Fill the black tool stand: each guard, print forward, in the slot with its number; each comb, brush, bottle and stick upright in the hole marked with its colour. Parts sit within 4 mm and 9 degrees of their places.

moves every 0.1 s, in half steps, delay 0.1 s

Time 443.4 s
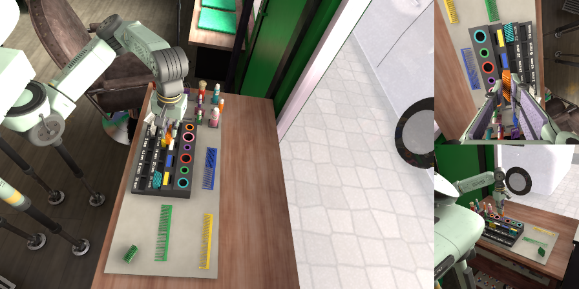C554 R488651365501600500402501520013e438622433

R479538598502482501500e414512547
R483562584502484501500e436538542
R490582557501488503500e444530533
R495586535500494500500e455512519
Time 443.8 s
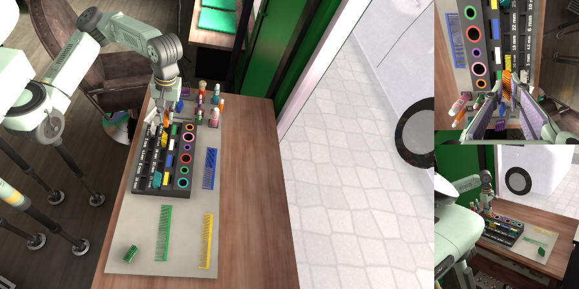C554 R483659385500600500400500507013e420626443

R498568515e475508510
R499548506
R500524500
hold
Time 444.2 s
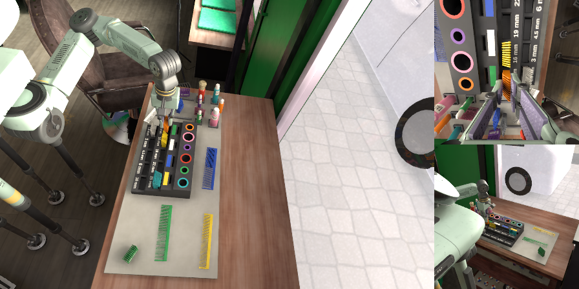C554 R483674390500600500400500504013e414629446

R500500500
R500500500
hold
R500504500
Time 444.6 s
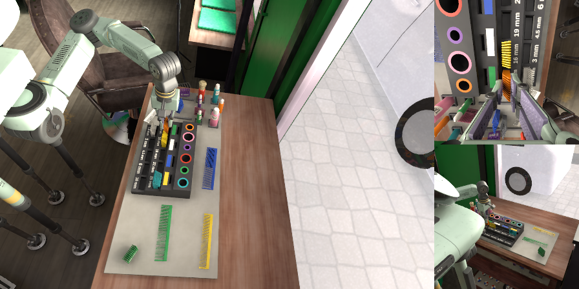C554 R483675390500600500400500504013e414629447

R500508500
R500510500
R500510500
R500510500
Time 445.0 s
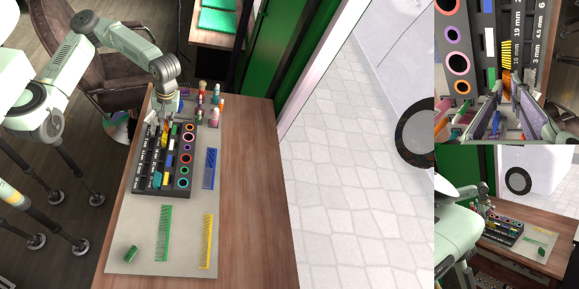C554 R483677390500600500400500504013e414630447

R500508500
hold
R500502500
hold
hold
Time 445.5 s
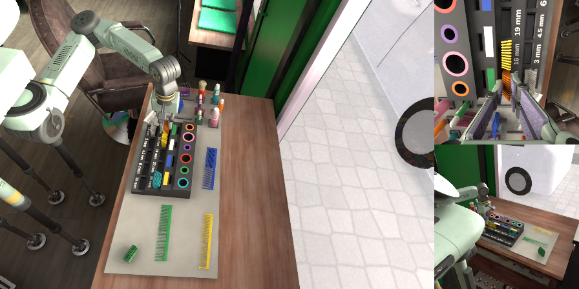C554 R483678390500600500400500504013e414631447

R500500500499498502510
R500500500499498502507
R500500500500500500500
hold
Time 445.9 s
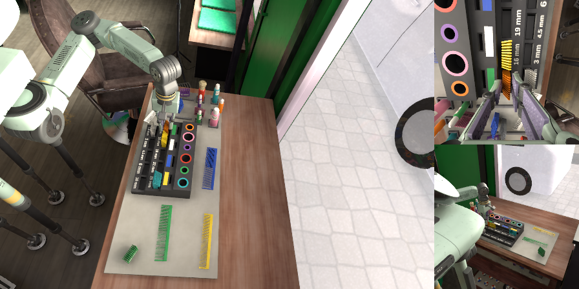C554 R483678390500600500400500503020e414631447

hold
hold
R500480500
R499462506500498500500
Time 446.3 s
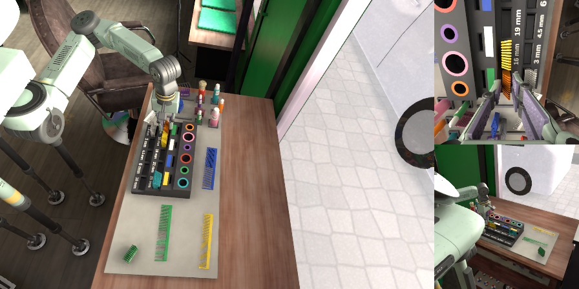C554 R483678390500600500400500504020e414631447

R493454531500484500500
R486458560500468500500
R476470587500456500500
R473484599500448500500
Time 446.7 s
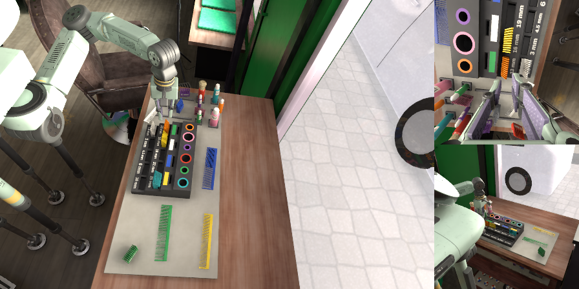C554 R480669399500600500401500488020e408627447

R473492603500446500500
R471498607502444501500
R472502605502446501500
R472504605502446501500
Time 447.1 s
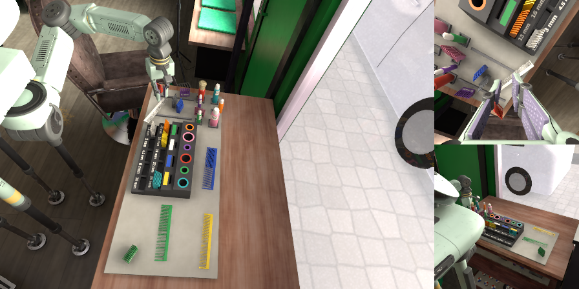C554 R474667421500600500413500450020e392627449

R473510603500446500500
R474516602500448500500
R477530594502452501500
R480540577502460501500
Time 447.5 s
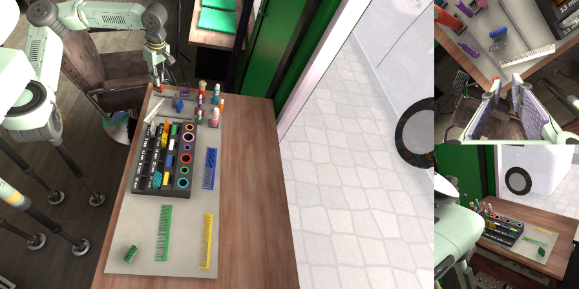C554 R468670443500600499439499421020e381628448

R486542548502474501500
R495536523503488499500
R499522506501496498500
hold
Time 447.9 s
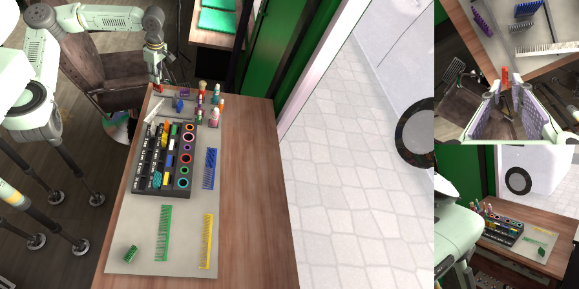C554 R466678452500600500453500412020e377632449

hold
hold
hold
R501518498502498501500
R501536498500496500500
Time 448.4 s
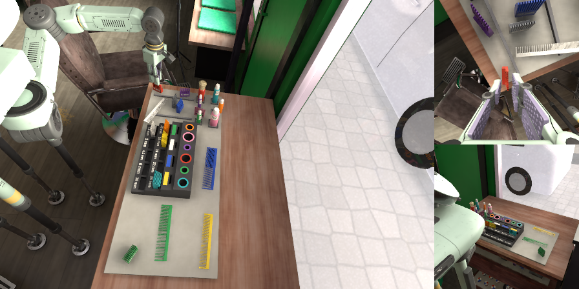C554 R466679452500600500454500411020e376632449

R501544498500496500500
R500538500
R500522500
hold
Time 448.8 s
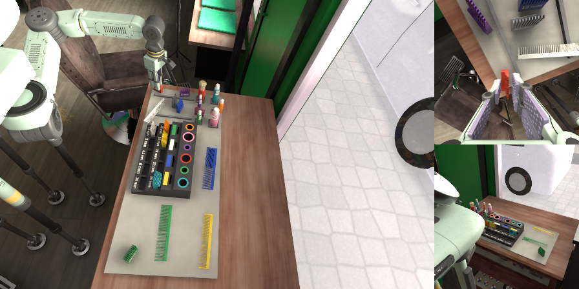C554 R466686452500600500456500410020e376636450

hold
R500500500500500500486
hold
hold
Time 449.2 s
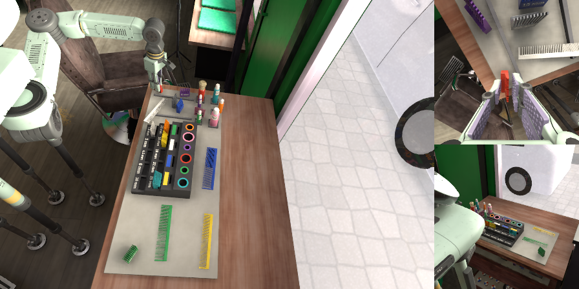C554 R466688452500600500456500410019e376636450

hold
hold
hold
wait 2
R500478500
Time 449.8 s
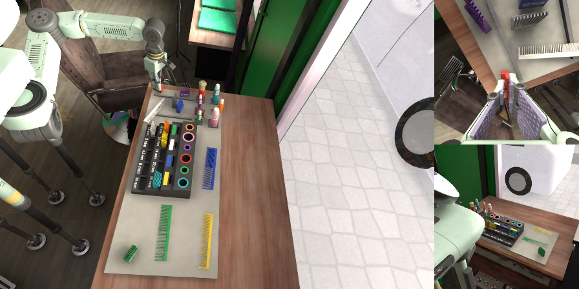C554 R466688452500600500456500410006e376636450

R499454497500502500500
R501428487500506500500
R502414471500512500500
R503412446500524500500
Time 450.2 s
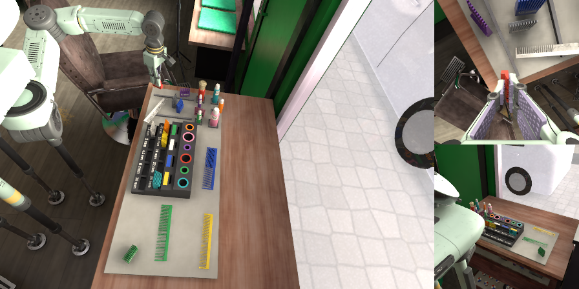C554 R466679451500600500454500411006e377632449

R502424421499534502500
R503446405499542502500e520470491
R505464394500546500500e525478494
R504478389500550500500e532488499
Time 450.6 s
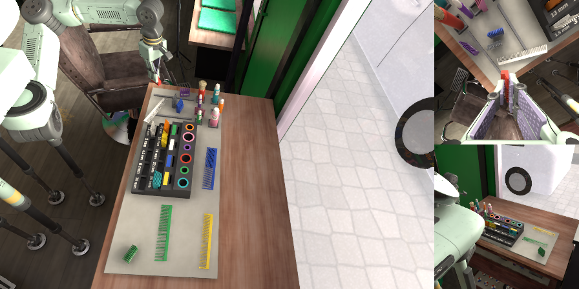C554 R467663435500600500435500424006e380624447

R505488387499550502500e541494502
R505498387497550501500e548498502
R504500384497552501500e555496499
R503502386497550501500e564494495
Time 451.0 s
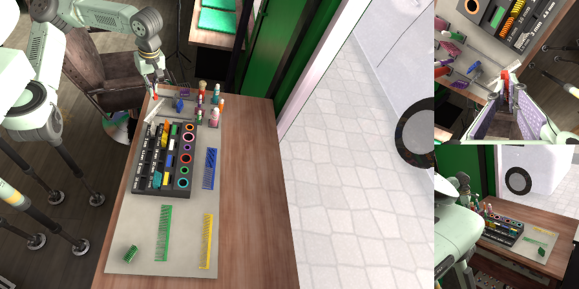C554 R468659411500600501412500453006e388622447

R505506383499550502500e573492494
R505522390500548500500e575498493
R504546403498544499500e573510494
R503572431497530501500e554524501
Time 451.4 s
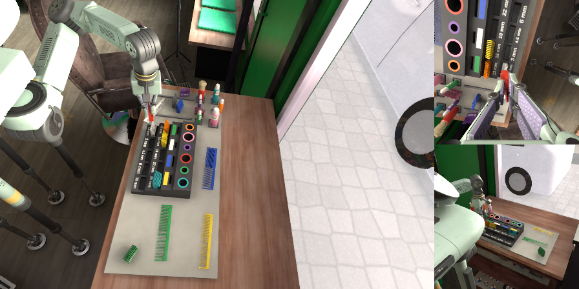C554 R469661387500600501401500488006e403620445

R502586459497518501500
R502574482
R500552493
R498528499498500499500
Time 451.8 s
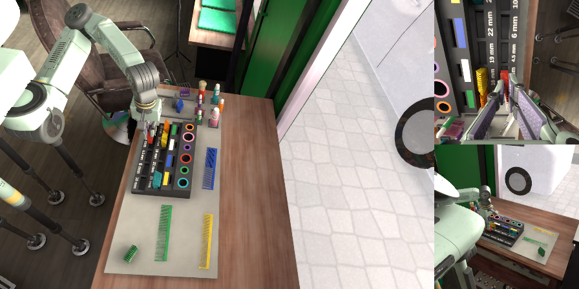C554 R469677377499600501400499503006e412625446

hold
hold
hold
hold
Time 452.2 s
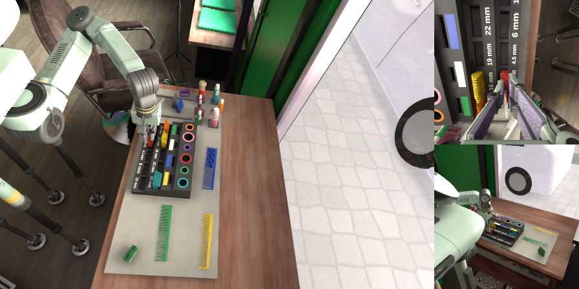C554 R469680377500600500400500504006e412627446

R502504501
R502508501
R500510500501500503500
R498510499
R500508500500500500500
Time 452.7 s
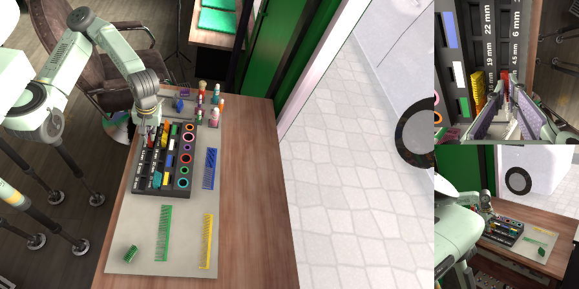C554 R469682377499600500400499503006e412628446

R500508500
R500508500
R500508500
hold
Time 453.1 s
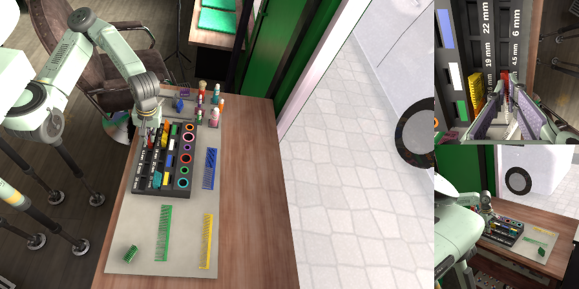C554 R469683377499600500400499503006e412628447

R500502500
hold
hold
R500500500500500500507
hold
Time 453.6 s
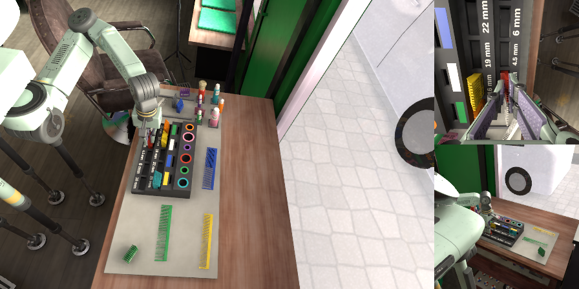C554 R469684377499600500400499503006e412629447

hold
hold
hold
hold
R500478500
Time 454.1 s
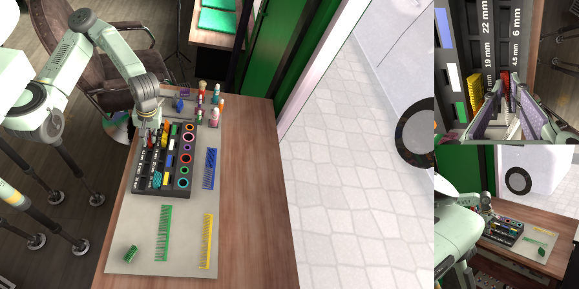C554 R469684377499600500400499503013e412629447

R501456503500498500500
R508438521500486500500
R517432544500468500503
R528442572500448500500
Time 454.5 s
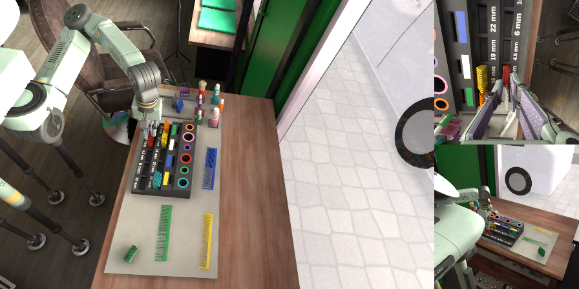C554 R470674380500600500400499496014e411625446

R537462592500434500500
R542480602500426500500e467488500
R543488608502424501500e481508507
R542496606503424499500e490508505
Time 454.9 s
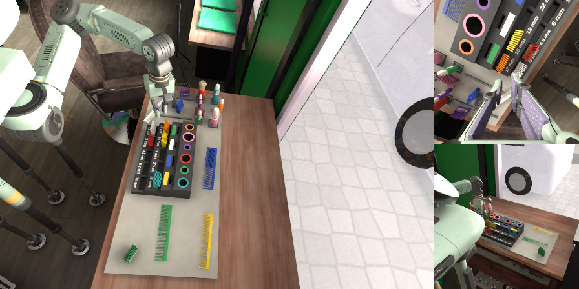C554 R478666399499600499414499450016e402621446

R543502608503422499500
R542504609503420499503
R542506606503422499500
R543512605501424498500
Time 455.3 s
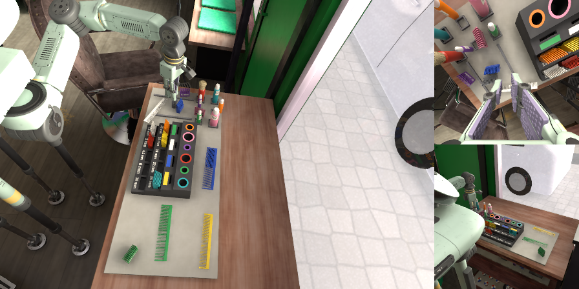C554 R487666422499600499455499411019e401621446

R544520603503426499500
R539534595503432499500
R533544582503440499500
R521548553503460499500
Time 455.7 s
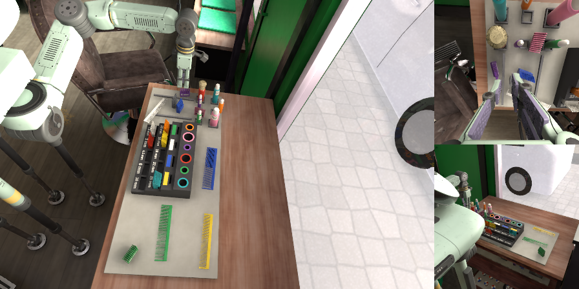C554 R495671443499600499505499400019e405621445

R513542525503480499500
R506526506
R502510501
hold
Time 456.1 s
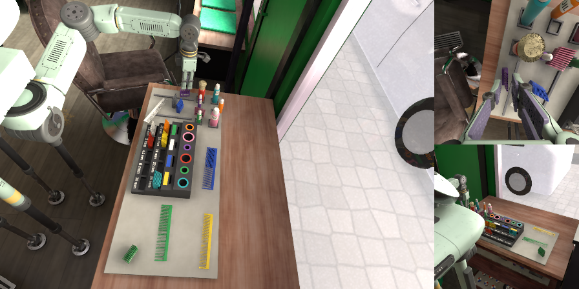C554 R497678449499600500519500402019e407624446

R500500500
R500504500
R497518501
R496534500
R497540501498498499500
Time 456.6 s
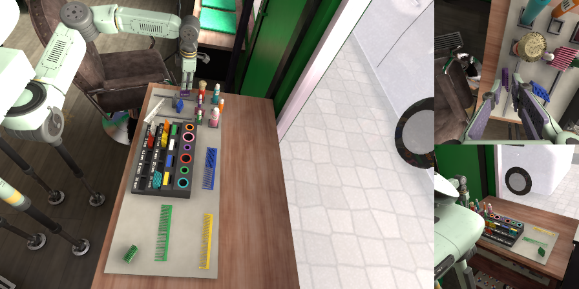C554 R497681449500600500519500402019e406626447

R500538500
R500522500500500500500
R501508498
hold
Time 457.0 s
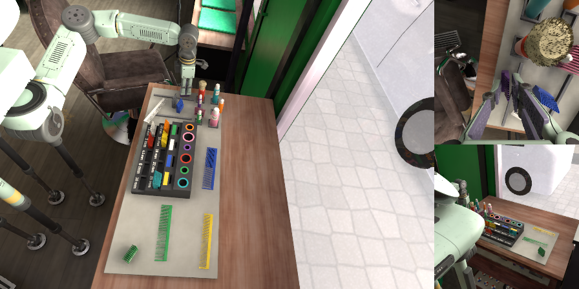C554 R496687449500600500520500402019e406628448

R500500500500500500487
hold
hold
hold
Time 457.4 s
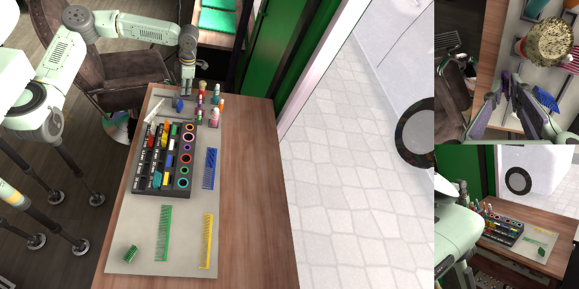C554 R496687449500600500519500402012e406628448

hold
hold
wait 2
R500480500
R499458497500502500500
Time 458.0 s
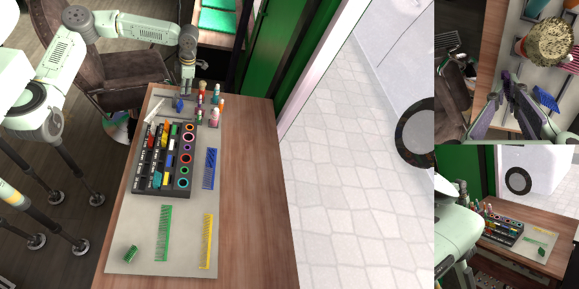C554 R496687449500600500520500402008e406628448

R496432483500508500500
R491418466500518500500
R483422440500530500500e490480494
R474436420500542500500e490500501
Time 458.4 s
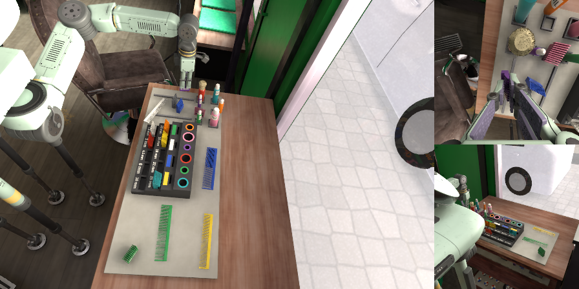C554 R495672444500600500511500401008e405622446

R471454406500550500500e492502502
R470470401499552502500
R469480395499554502500
R469488391499556502500
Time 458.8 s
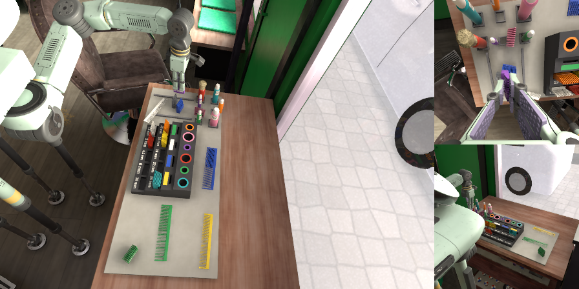C554 R490664427500600500480501402008e404621446

R469496391499558502500
R469500391499558502500
R468502393497556501500
R468502393497556501500
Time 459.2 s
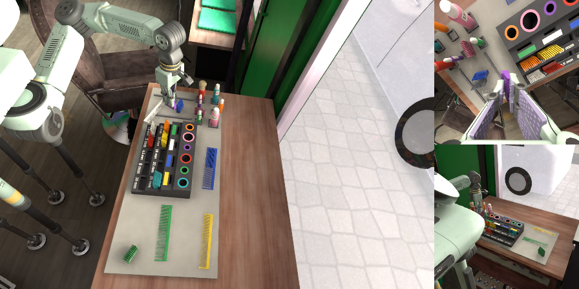C554 R484662404500600501442501419008e406621445

R468502390499558502500
R469504391499558502500
R469510391497556501500
R468516393497556501500
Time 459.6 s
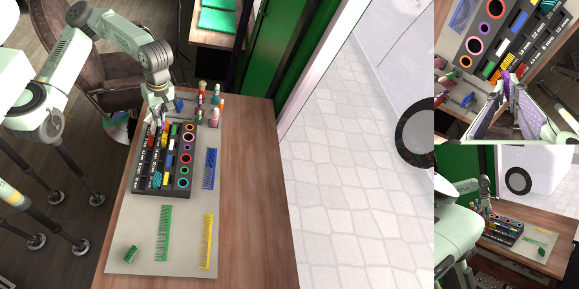C554 R477662381500600501414501450008e415622443

R468524393499556502500
R473534400499552502500
R477550417497544501500
R481562436497534501500
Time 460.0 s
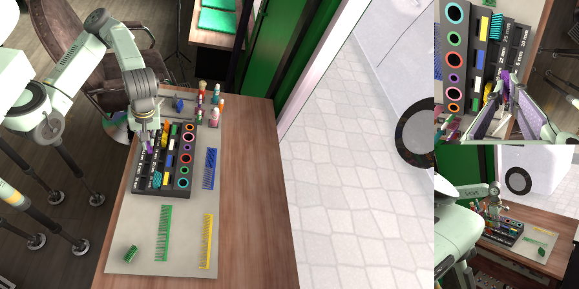C554 R470668356500600501400500491008e434623436

R488560462497520501500
R497544486
R501524498498500499500
hold
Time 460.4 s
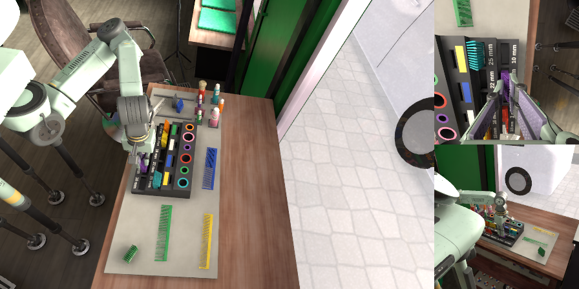C554 R468679349500600500400500504008e439627434

hold
R499500502
hold
R500504500
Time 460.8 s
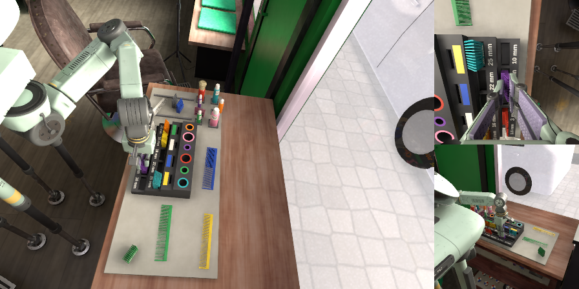C554 R468680350500600500400500504008e438627435

R501508498501500503500
R501510498
R500510500
R499510502
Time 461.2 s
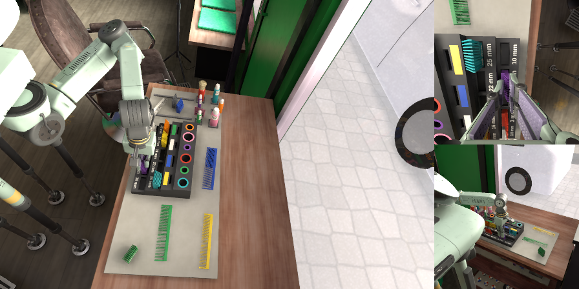C554 R468681350499600500400499504008e439628435

R500508500
hold
R500502500
hold
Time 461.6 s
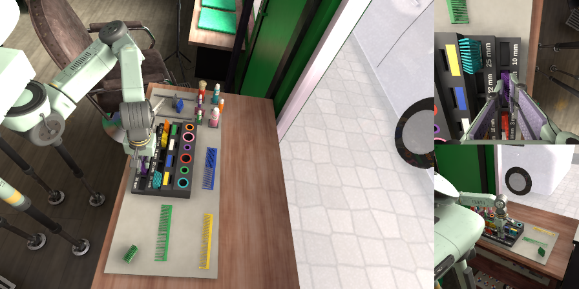C554 R468683350499600500400499504008e439628435

hold
R500500500500500500508
hold
hold
hold
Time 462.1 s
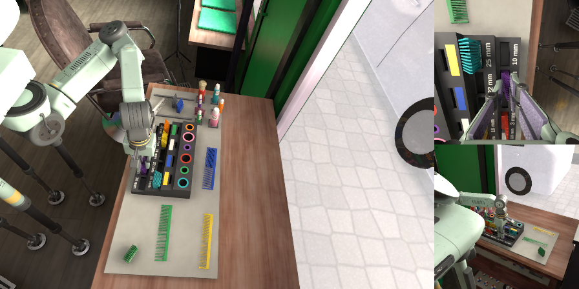C554 R468683350499600500400499504015e439629435

hold
hold
R500480500
R501460494
R501454468500506500500
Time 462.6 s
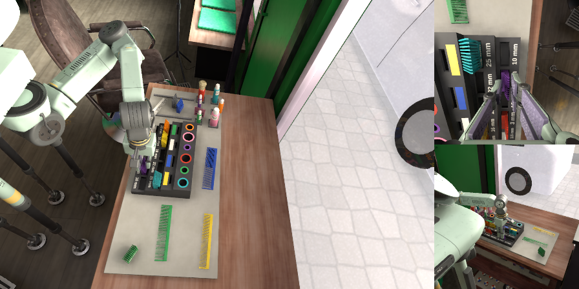C554 R468682350499600500400499504016e439628435

R500458436500514500504
R501472411500518500500
R499484396500520500505e587496413
R500494391500522500500e588506404
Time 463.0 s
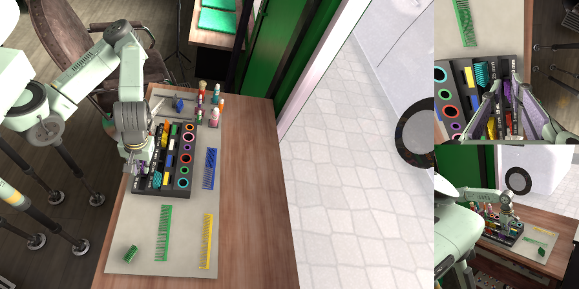C554 R469673338499600500401499512020e448622425

R501498390498522499500e574496398
R501498390498522499500
R501500390498522499505
R501506390498522499500
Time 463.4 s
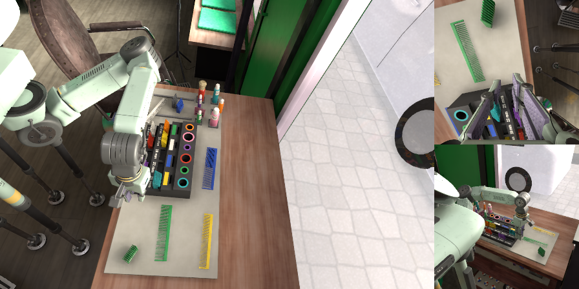C554 R469672315499600501404499527022e464621404

R501508392498520499504e543512394
R501514397498520499500e538522399
R501520411498518499500e525518414
R502524437498512499500e516514441
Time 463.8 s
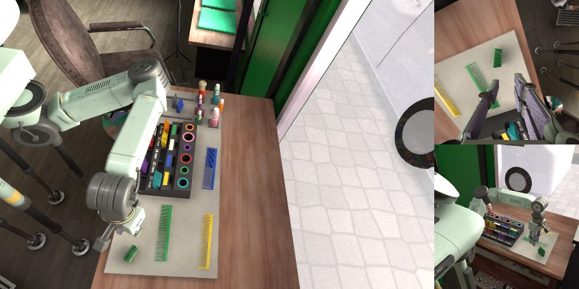C554 R469674291499600501409499542029e474622381

R502526463498508499500
R502518485
hold
hold
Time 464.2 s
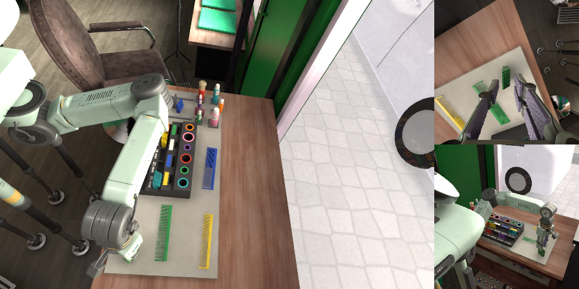C554 R469678282499600501412499548029e476625371

hold
hold
R498518499498498499500
R498536499
